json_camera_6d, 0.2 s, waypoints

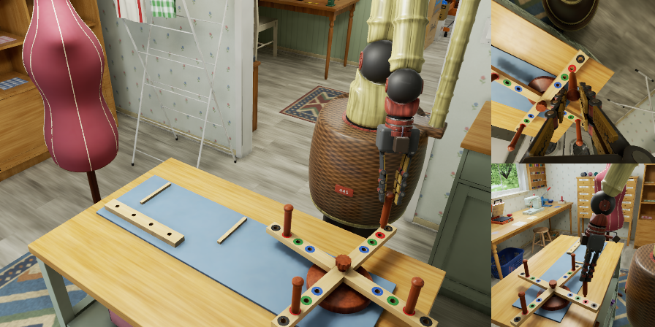R 370 79 1109, -1 94 34, 100 3 -6, 24. Camera 875, 0 -84 -54
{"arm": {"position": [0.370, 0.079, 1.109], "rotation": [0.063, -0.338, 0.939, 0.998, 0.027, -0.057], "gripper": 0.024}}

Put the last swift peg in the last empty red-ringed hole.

{"arm": {"position": [0.369, 0.084, 1.113], "rotation": [0.063, -0.339, 0.939, 0.998, 0.027, -0.057], "gripper": 0.014}}
